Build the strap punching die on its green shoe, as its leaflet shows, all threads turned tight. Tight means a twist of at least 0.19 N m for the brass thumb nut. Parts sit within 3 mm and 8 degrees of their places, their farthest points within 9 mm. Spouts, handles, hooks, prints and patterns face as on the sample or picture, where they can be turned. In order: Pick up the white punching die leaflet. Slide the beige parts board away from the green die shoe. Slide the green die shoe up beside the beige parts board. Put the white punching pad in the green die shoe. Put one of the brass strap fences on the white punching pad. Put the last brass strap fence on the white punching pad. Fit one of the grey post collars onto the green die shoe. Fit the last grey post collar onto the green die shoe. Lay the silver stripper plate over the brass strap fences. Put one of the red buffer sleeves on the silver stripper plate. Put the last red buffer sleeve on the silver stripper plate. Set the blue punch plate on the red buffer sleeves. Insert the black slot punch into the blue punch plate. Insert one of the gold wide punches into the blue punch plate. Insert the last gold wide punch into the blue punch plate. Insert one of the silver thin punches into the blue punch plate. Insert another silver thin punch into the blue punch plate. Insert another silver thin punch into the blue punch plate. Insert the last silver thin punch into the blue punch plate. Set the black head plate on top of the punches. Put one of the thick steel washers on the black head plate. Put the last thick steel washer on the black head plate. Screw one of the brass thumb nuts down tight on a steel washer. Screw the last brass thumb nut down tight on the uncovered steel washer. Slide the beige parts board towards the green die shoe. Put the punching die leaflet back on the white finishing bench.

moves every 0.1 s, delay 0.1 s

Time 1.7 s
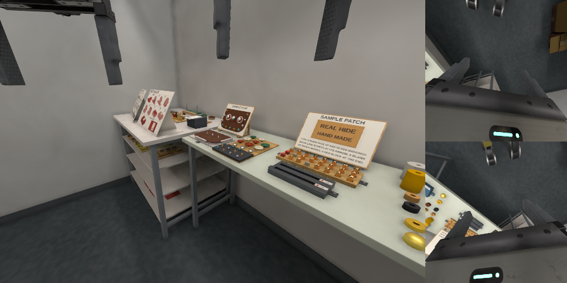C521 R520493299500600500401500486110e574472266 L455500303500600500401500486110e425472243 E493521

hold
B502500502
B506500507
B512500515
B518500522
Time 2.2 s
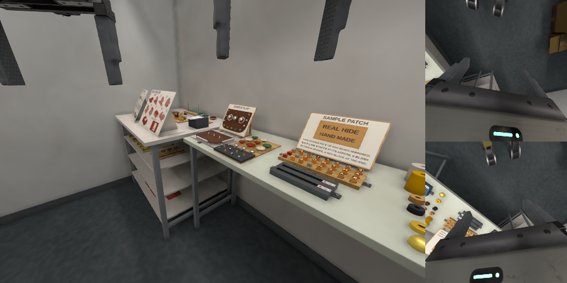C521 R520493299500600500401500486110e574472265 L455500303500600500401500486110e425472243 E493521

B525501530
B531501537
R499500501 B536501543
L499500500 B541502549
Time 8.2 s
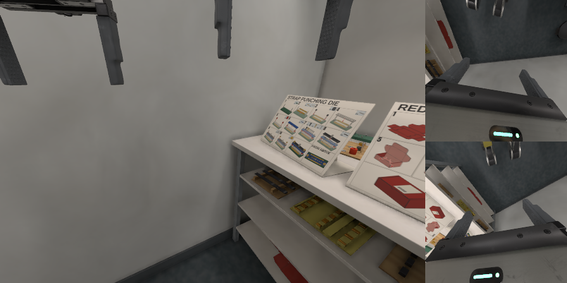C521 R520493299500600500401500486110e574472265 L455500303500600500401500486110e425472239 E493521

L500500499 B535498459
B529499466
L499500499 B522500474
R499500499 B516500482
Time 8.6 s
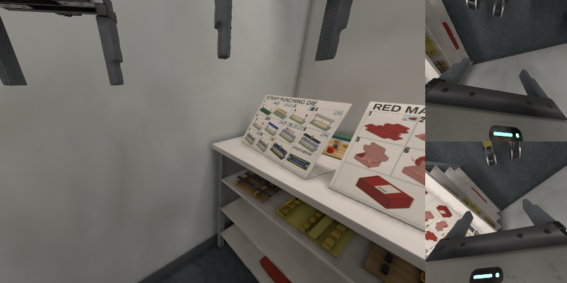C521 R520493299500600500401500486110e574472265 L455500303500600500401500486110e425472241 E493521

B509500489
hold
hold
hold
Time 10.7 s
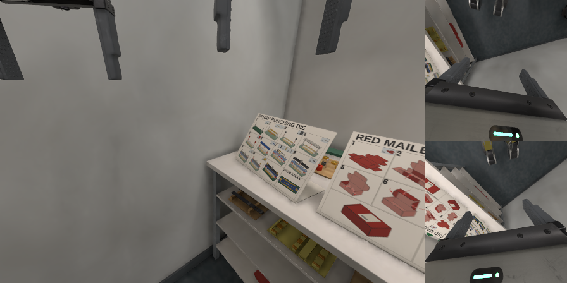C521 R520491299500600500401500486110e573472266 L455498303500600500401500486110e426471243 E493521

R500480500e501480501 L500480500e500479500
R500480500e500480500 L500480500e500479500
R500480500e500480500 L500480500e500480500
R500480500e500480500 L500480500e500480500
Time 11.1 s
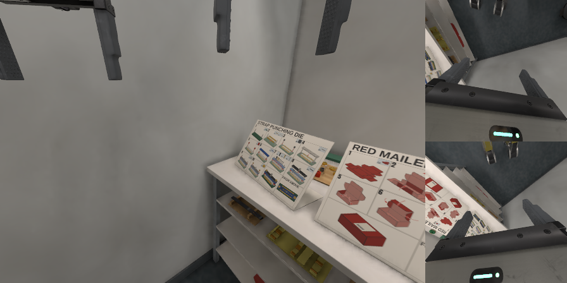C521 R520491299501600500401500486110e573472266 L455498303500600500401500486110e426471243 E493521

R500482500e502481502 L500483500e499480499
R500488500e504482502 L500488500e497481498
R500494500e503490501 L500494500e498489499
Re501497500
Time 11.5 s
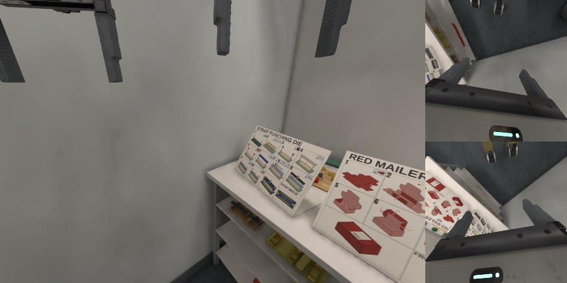C521 R520492299501600500401501485110e574472266 L455499303500600500401500486110e425472243 E493521

hold
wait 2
B501500500
B508500499
B519500496
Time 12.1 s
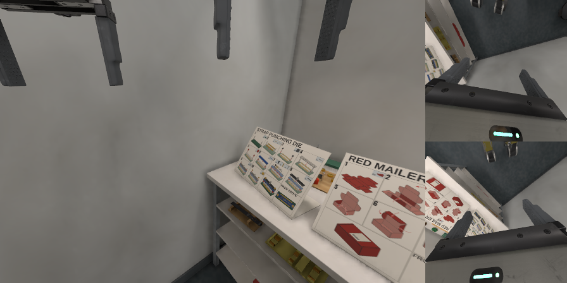C521 R520493299500600500401500486110e574472266 L455500303500600500401500486110e425472243 E493521

B531500493
B542500491
B552499490
B559499489
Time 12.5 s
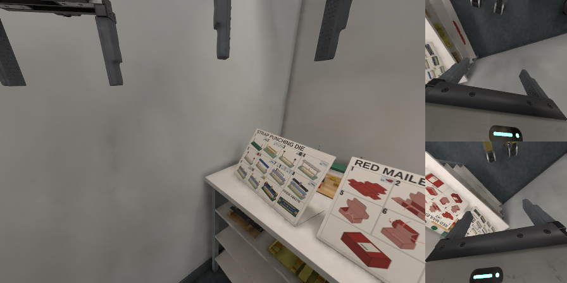C521 R520493299500600500401500486110e574472266 L455500303500600500401500486110e425472243 E493521

B564499488
L500500501 B566500487
B565499487
B563499487
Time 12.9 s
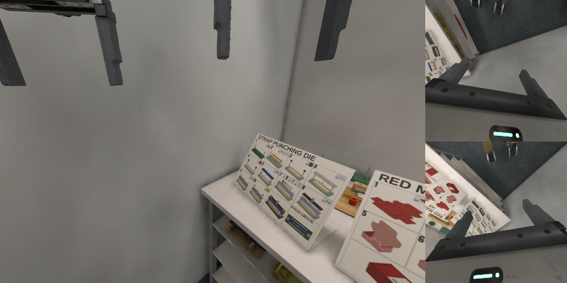C521 R520493299500600500401500486110e574472266 L455500303500600500401500486110e425472243 E493521

B558499488
B552500490
B543500492
B533500494
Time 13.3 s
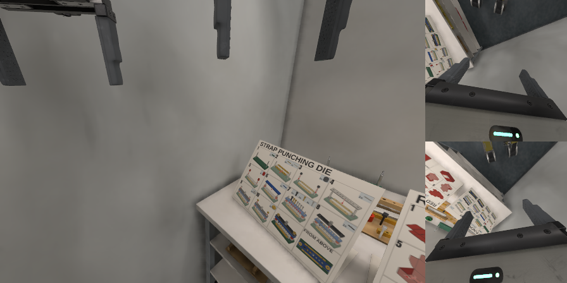C521 R520493299500600500401500486110e574472266 L455500303500600500401500486110e425471243 E493521

B521500496
B509500497
B503500493
B506500482
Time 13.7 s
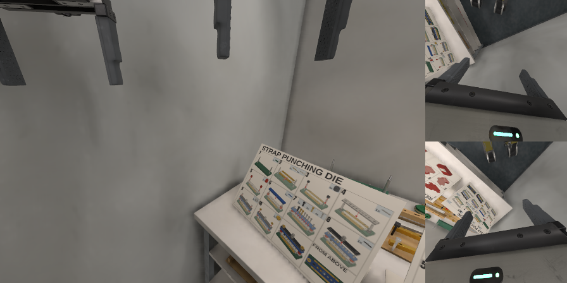C521 R520493299500600500401500486110e574472265 L455500303500600500401500486110e425471242 E493521

B514499467
B520499453
L501501503 B525499442
R501500500 B528499434
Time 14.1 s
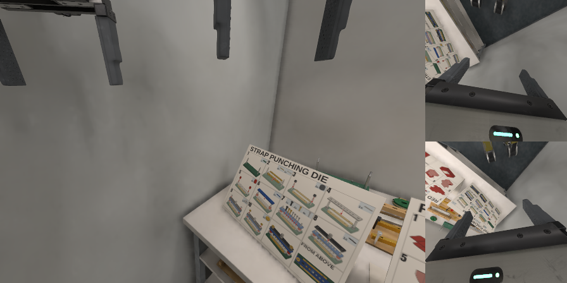C521 R520493299501600500401501486110e574472266 L455500303500600500401500486110e425472243 E493521

L501500500 B531498429
B531498426
L501500501 B531498426
R501500499 B529498430
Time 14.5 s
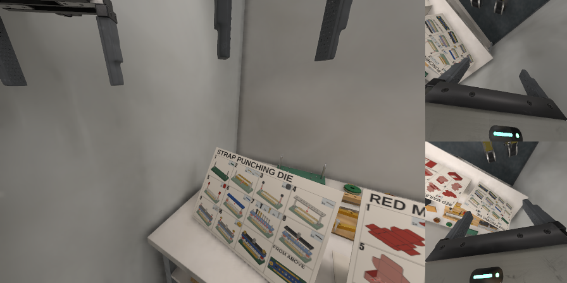C521 R520493299500600500401500486110e574472266 L455500303500600500401500486110e425472243 E493521

B526498438
B522499447
B517499458
B512499471
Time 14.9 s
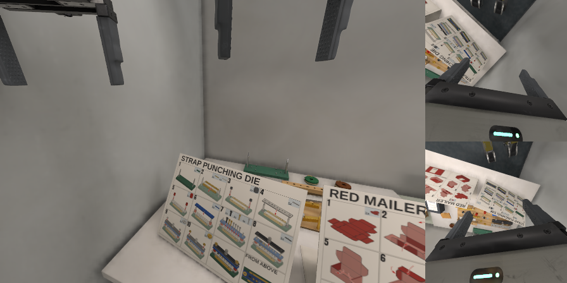C521 R521493299500600500401500486110e574472266 L455500303500600500401500486110e425472243 E493521

R499499499 B506500486
L499499498
R498500499
L499500499
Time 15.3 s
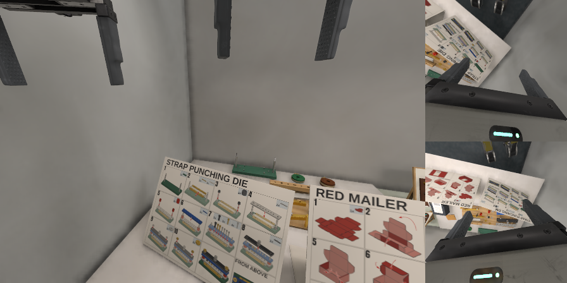C521 R520493299500600500401500486110e574472266 L455500303500600500401500486110e425472243 E493521

hold
hold
hold
hold
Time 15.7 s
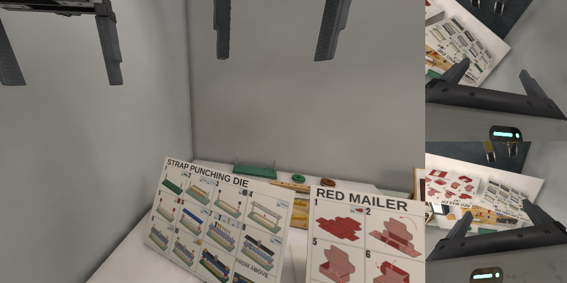C521 R520493299501600500401500486110e574472266 L455500303500600500401500486110e425472243 E493521

R500501501500501500500
R499502504499504501500
R497505509497508503500
R494509515496514504500e500506513
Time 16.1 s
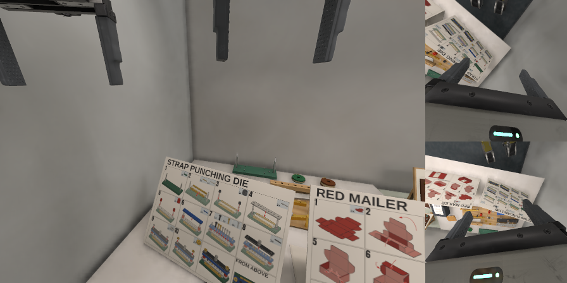C521 R520494300499600499401499490110e574472267 L455500303500600500401500486110e425472243 E493521

R493514521494520505500e500509518
R492518526492525507500e500512521
R491522530491529507500e500515523
R491526533489534506500e500518526
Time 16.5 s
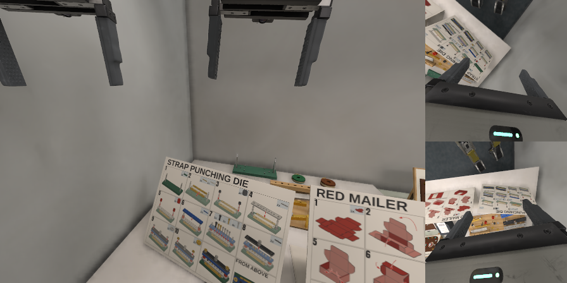C521 R517500310489599491403492522110e574476274 L455500303500600500401500486110e425472243 E493521

R490530536486537506500e500520527
R491534538484540505500e500523527
R492537538483541504500e500525527
R494540538482542502500e501527526
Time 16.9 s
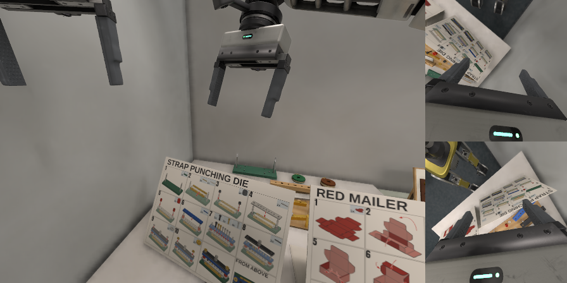C521 R512514325474594480430496572110e573485285 L455500303500600500401500486110e425472243 E493521

R495543537480542501500e501528524
R497544534480541500500e501528522
R498544531480539498500e501528519
R500542527481535498500e501526516
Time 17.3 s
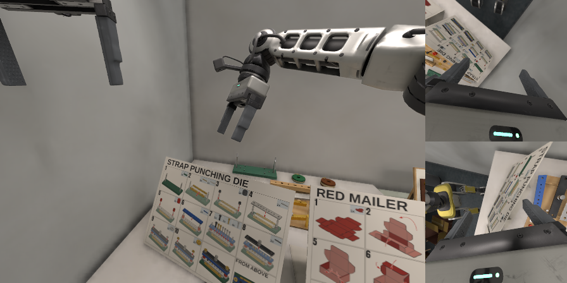C521 R510532340459587474484521596110e573497295 L455500303500600500401500486110e425472243 E493521

R501540523483531498500e502524513
R502535519485527497500e502521509
R502528515488522497500e501517508
R502522511491517498500
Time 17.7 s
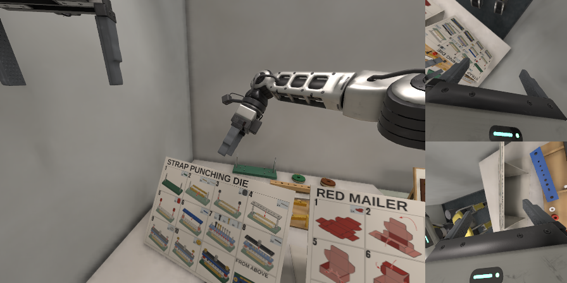C521 R510548350451583473527544586110e573507302 L455500303500600500401500486110e425472243 E493521

R502514507494511499500
R501507503
hold
R500500500500500500500
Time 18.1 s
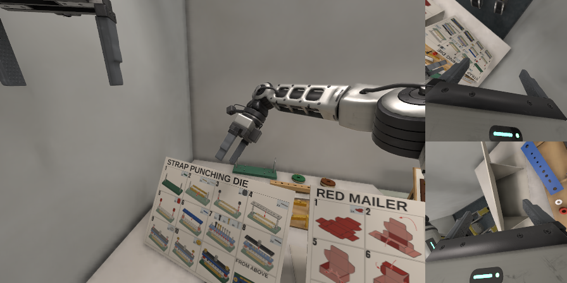C521 R511554352448581473539550578110e573511303 L455500303500600500401500486110e425472243 E493521

R500499500
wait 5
R493510496
R486520492
R484524491
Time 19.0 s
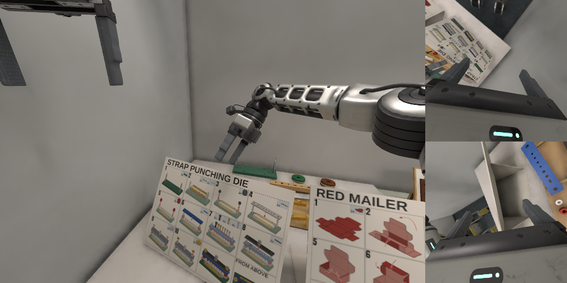C521 R510555352448581473539550578110e574512303 L455500303500600500401500486110e425472243 E493521

R485522492500500500460
R487521493500500500460
R488519494500500500460
R489517495500500500460
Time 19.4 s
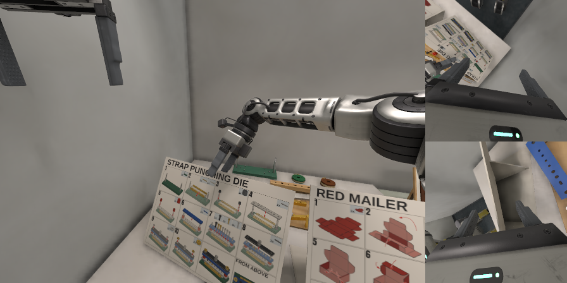C521 R503565348448581473539550578070e574514304 L455500303500600500401500486110e425472243 E493521

R490515495500500500470
R494509497
hold
hold
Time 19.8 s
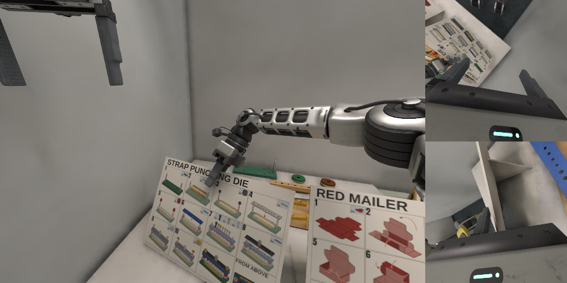C521 R500570346448581473538550578027e573516305 L455500303500600500401500486110e425472243 E493521

R501500500500500500472
hold
hold
hold
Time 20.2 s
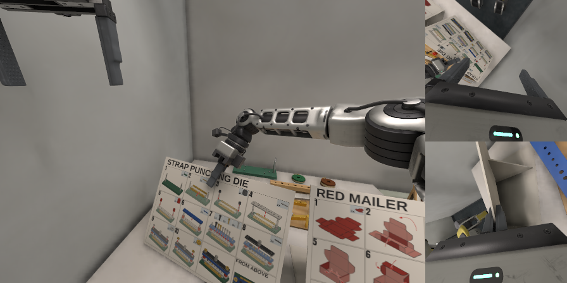C521 R500571346448581473539550578002e573516305 L455500303500600500401500486110e425472243 E493521

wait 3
R499497497
R498495494
R497495489
R496495486500499500500
R495496484
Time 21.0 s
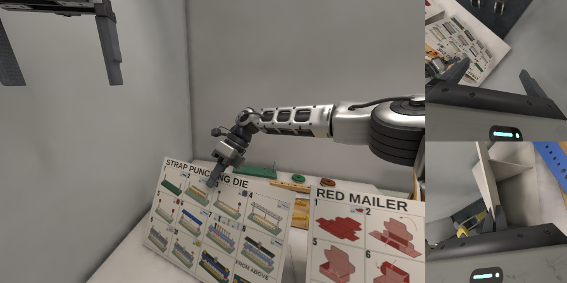C521 R499570344449582474539549578002e575515304 L455500303500600500401500486110e425472243 E493521

R496496487499499501500
R498497492498499501500
hold
hold
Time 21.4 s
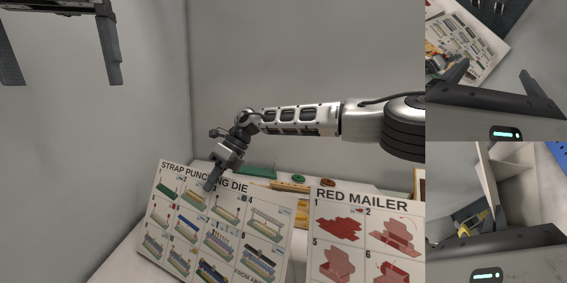C521 R498569339449582473538549578002e577513303 L455500303500600500401500486110e425472243 E493521

hold
R496498487499499500500
R493498474499497500500e505490494
R491497464499496500500
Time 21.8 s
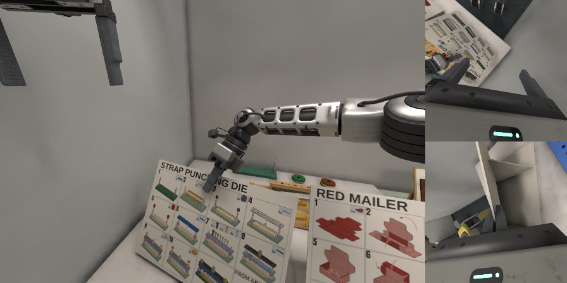C521 R497569337449582473537550579002e577513303 L455500303500600500401500486110e425472243 E493521

R490497461499496500500
R488498459499495500500
R488498458499495500500
R489498458499495500500
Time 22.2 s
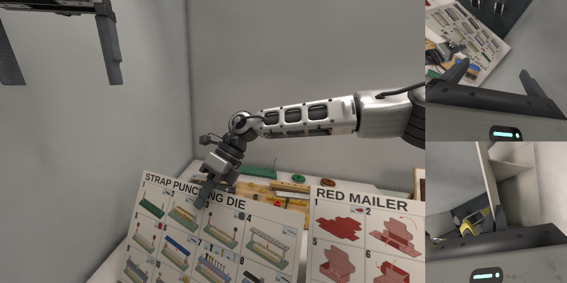C521 R492569320451582470532549581002e579508300 L455500303500600500401500486110e425472243 E493521

R490497458499495500500e499488494
R493498458499495500500e498487494
R496498458499494500500
R501498457499491500500
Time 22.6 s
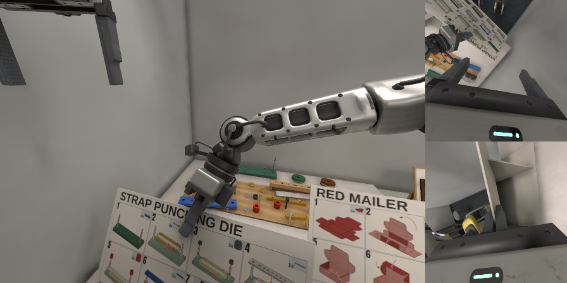C521 R489568305453582467527549583002e580503297 L455500303500600500401500486110e425471243 E493521

R506498457499488500500
R512499458499485500500
R516499459499484500500
R519499460499483500500e507498496
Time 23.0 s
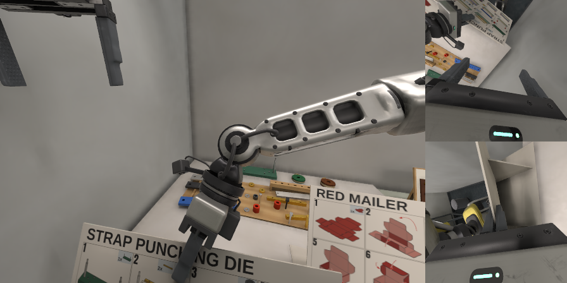C521 R491568284459582459512549586002e581501296 L455500303500600500401500486110e425472243 E493521

R522498461499483500500e507497494
R523499461499483499500e508499496
R523499462497485498500
R519499468495489498500
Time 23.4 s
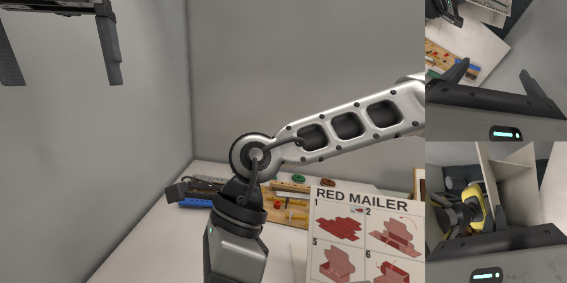C521 R500568268470583452488546588002e585500294 L455500303500600500401500486110e425472243 E493521

R517501472493488496500
R513502480
R508503486
hold
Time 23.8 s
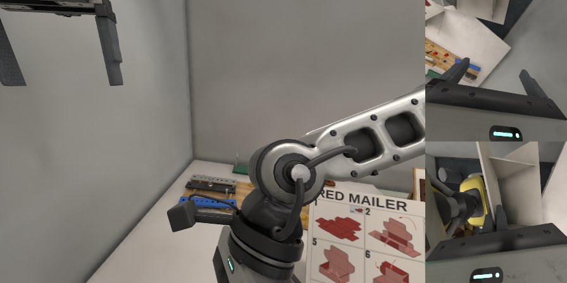C521 R504567261470585456483540590004e589498290 L455500303500600500401500486110e425472243 E493521

hold
R499500496488493494500
R492497503488495495500
R486495509489496496500
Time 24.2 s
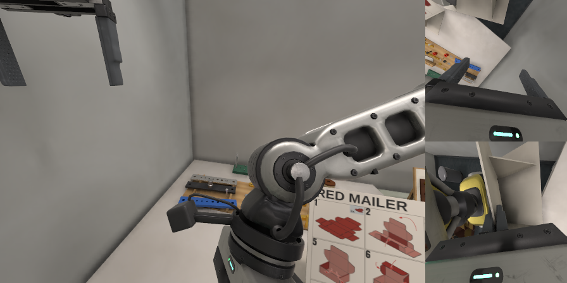C521 R504567261471585456483541590004e588498291 L455500303500600500401500486110e425472243 E493521

R483492512489498498500
R481490515490500501500
R480489516492501503500e489509510
R483492516495503502500
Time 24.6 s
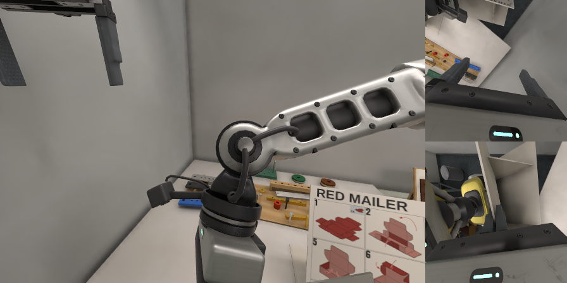C521 R498564267476584451485547587002e580499295 L455500303500600500401500486110e425472243 E493521

R487494514
R493496508500502500500
hold
hold
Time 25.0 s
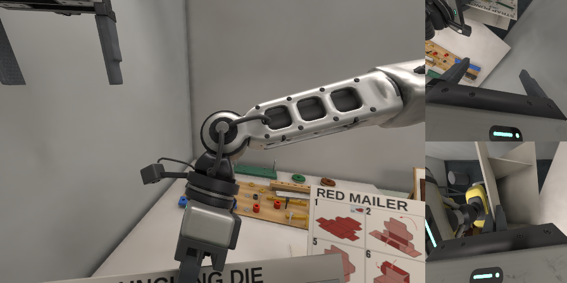C521 R492562273473581448487550586002e577500296 L455500303500600500401500486110e425472243 E493521

hold
hold
B500500496
B500500490
B500500481
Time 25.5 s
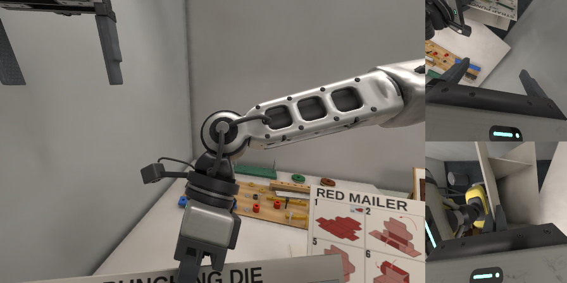C521 R492562273473582449487550586002e577499296 L455500303500600500401500486110e425472243 E493521

B500500473
R501498500 L501500500 B500500466
B500500460
B500500453
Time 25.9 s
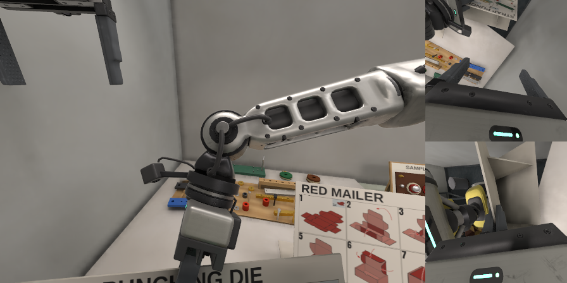C521 R492562273473582449487550586002e577499296 L455500303500600500401500486110e425472243 E493521

B500500446
B500500440
R501499500 L501500500 B500500435
B500500430
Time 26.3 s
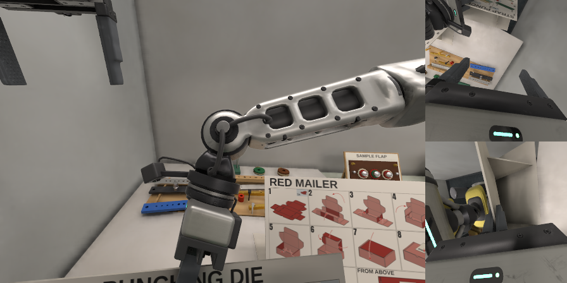C521 R492562273473582449487550586002e577499296 L455500303500600500401500486110e425472243 E493521

B500500426
B500500422
B500500419
B500500417
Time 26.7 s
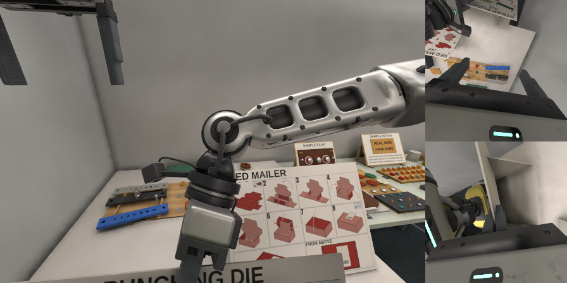C521 R492562273473582449487550586002e577499296 L455500303500600500401500486110e425472243 E493521

B500500416
B500500416
B500500416
B500500417
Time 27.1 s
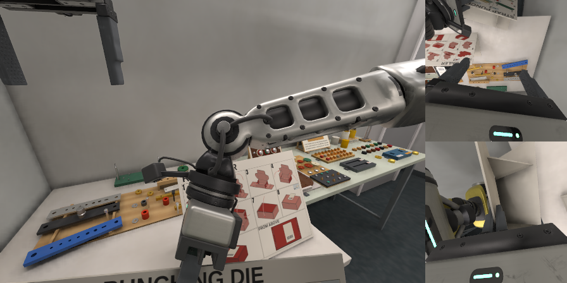C521 R492562273473582449487550586002e577499296 L455500303500600500401500486110e425472243 E493521

B500500418
B500500420
B500500423
B500500427
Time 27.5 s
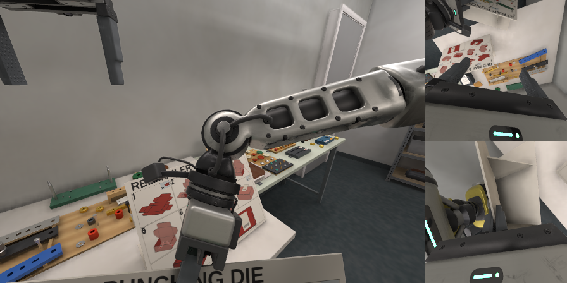C521 R492562273473582449487550586002e577499296 L455500303500600500401500486110e425472243 E493521

B500500431
B500500435
B500500441
B500500447
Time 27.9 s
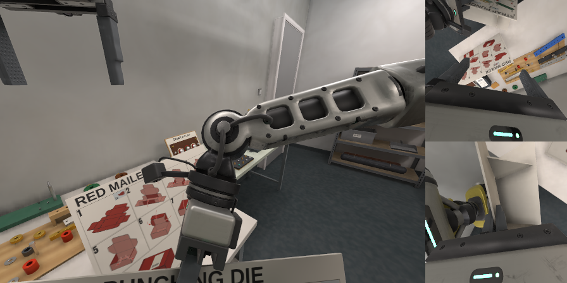C521 R492562273473582449487550586002e577499296 L455500303500600500401500486110e425472243 E493521

B500500454
B500500461
L499500500 B500500468
B500500475
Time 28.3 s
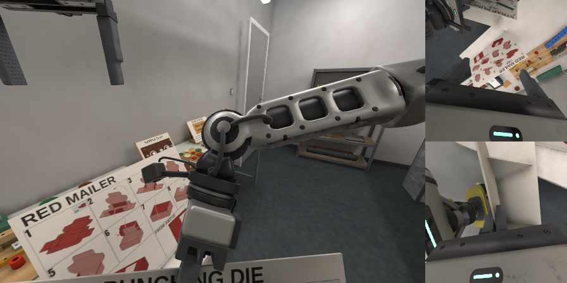C521 R492562273473582449487550586002e577499296 L455500303500600500401500486110e425472243 E493521

R499499500 B500500482
L499500499 B500500490
hold
hold
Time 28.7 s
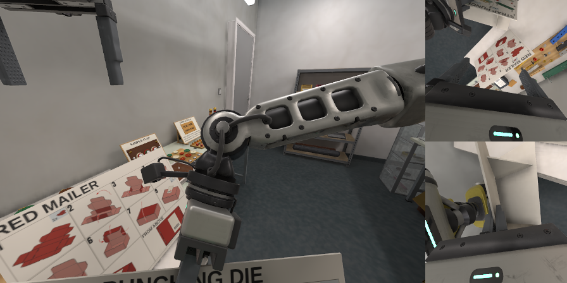C521 R492562273473582449487550586002e577499296 L455500303500600500401500486110e425472243 E493521

hold
hold
R513499502
R528499504
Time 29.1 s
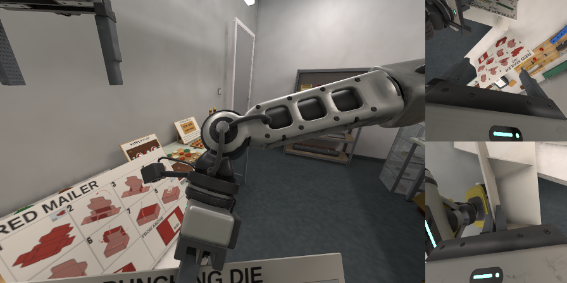C521 R492562273473582449487550586002e577499296 L455500303500600500401500486110e425472243 E493521

R540499505
R544499505
R545499506e542510480
R544499506e539510477
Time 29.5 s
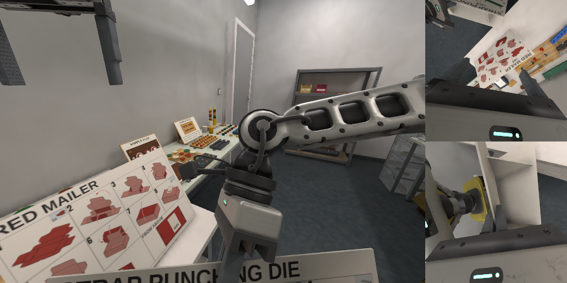C521 R507562275473582449487549586002e592503292 L455500303500600500401500486110e425472243 E493521

R536499504
R525499502
R512499501
hold
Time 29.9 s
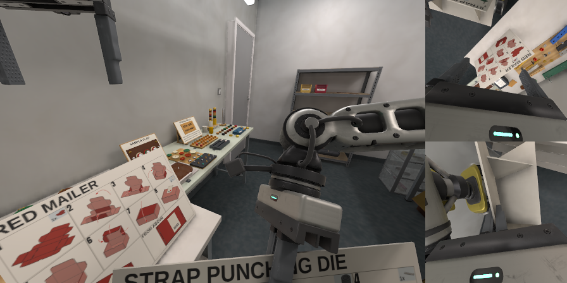C521 R522562277473582449487549586002e605507284 L455499303500600500401500486110e425472243 E493521

hold
R500499500
R500503500e500504500 L500505500e500504500
R500511500e500511500 L500512500e500512500
